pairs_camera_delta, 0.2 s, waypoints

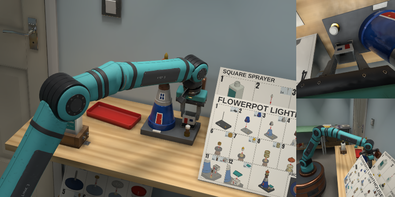R 165 65 1937, 0 78 63, -95 -20 25, 49. Camera 1069, 5 -87 -49

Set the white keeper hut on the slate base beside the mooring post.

position x=+0 y=+4 z=+2 rotation rx=+0.1 ry=+0.0 rz=+0.0 grip=-10
